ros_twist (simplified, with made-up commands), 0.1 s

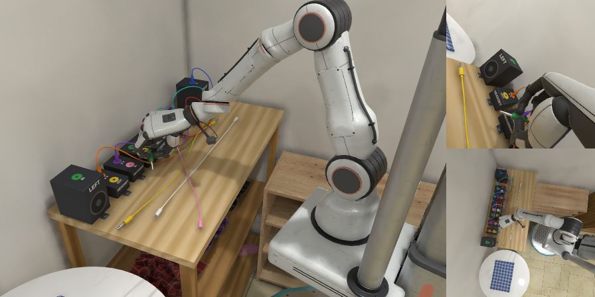R 671 132 942, 42 12 -90, 54 76 35, 0, tips 24 49 155, 30 75 158, 9 62 94, -15 59 84, -30 58 76. Base. Camera -112 773 1620, 50 -67 -55, -80 -60 1

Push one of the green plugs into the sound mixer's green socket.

twist: {linear: {x: 0.175, y: -0.049, z: 0.058}, angular: {x: -0.62, y: -0.79, z: 0.53}}
gripper: {position: 0.000}
thumb: {thumb_x: 0.000, thumb_y: 0.000, thumb_z: 0.000}
index: {index_x: 0.000, index_y: 0.000, index_z: 0.000}
middle: {middle_x: 0.000, middle_y: 0.000, middle_z: 0.000}
ring: {ring_x: 0.000, ring_y: 0.000, ring_z: 0.000}
little: {little_x: 0.000, little_y: 0.000, little_z: 0.000}
cmd_vel: {linear: {x: 0.000, y: 0.000}, angular: {z: 0.00}}
